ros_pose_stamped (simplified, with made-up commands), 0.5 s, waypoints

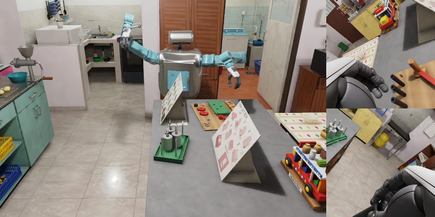R 492 -332 479, 0 0 -100, 100 -1 0, 9, tips 16 34 124, 24 58 125, 6 59 125. L 523 465 236, -1 0 -100, -66 -75 0, 30, tips 15 -24 125, 24 -69 125, 6 -69 126. Base. Camera 2357 385 854, -89 -21 -41, -23 97 -1
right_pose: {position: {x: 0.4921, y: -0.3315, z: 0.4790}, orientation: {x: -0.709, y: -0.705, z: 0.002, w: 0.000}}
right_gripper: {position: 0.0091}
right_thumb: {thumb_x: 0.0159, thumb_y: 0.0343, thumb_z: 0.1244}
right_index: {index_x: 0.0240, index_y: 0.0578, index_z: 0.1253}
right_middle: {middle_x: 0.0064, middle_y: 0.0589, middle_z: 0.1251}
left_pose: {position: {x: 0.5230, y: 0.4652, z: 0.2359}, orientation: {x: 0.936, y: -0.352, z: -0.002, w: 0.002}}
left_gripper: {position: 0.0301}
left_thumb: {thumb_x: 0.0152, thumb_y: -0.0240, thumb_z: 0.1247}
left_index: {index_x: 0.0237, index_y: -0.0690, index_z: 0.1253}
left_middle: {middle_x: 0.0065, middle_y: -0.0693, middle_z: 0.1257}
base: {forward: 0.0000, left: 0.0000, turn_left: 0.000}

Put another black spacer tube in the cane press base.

right_pose: {position: {x: 0.4919, y: -0.3315, z: 0.4792}, orientation: {x: -0.710, y: -0.705, z: 0.003, w: 0.000}}
right_gripper: {position: 0.0000}
right_thumb: {thumb_x: 0.0173, thumb_y: 0.0440, thumb_z: 0.1217}
right_index: {index_x: 0.0229, index_y: 0.0528, index_z: 0.1236}
right_middle: {middle_x: 0.0062, middle_y: 0.0552, middle_z: 0.1238}
left_pose: {position: {x: 0.6277, y: 0.5768, z: 0.1223}, orientation: {x: 0.941, y: -0.337, z: 0.001, w: 0.002}}
left_gripper: {position: 0.0297}
left_thumb: {thumb_x: 0.0153, thumb_y: -0.0242, thumb_z: 0.1247}
left_index: {index_x: 0.0242, index_y: -0.0694, index_z: 0.1258}
left_middle: {middle_x: 0.0065, middle_y: -0.0689, middle_z: 0.1252}
base: {forward: 0.0000, left: 0.0003, turn_left: 0.001}
